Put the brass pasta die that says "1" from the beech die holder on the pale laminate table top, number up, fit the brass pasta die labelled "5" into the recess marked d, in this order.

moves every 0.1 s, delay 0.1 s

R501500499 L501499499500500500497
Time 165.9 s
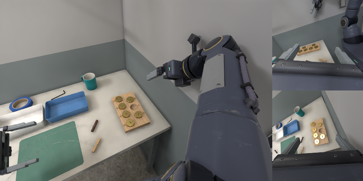C544 R521583354458573554591533526110e514539251 L415609305592507539534536413110e389553230

L505500502499498501500
L512501507496496502492
L520501513493494503500
L527502518491491505495
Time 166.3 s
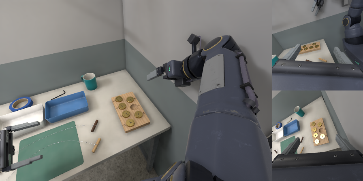C544 R521583354458573554591533526110e514539251 L419609308590510542537534413102e390552230

L531504521489489506500
L533506522488488506494
L533508522488488506500
L533509522488488506495
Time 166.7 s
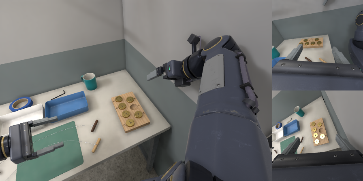C544 R521583354458573554591533526110e514539251 L432611317581525553548523415091e398546229

L533511522487488507500
L532513521487488507495
L533515522488487506500
L533517522488487506495
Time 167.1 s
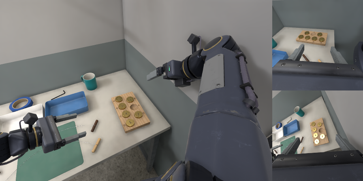C544 R521583354458573554591533526110e514539251 L445617327568543559561512421081e403543231

L533518521488488507500
L533519521488488507495
L531520520488488506500
L529520519489489505500
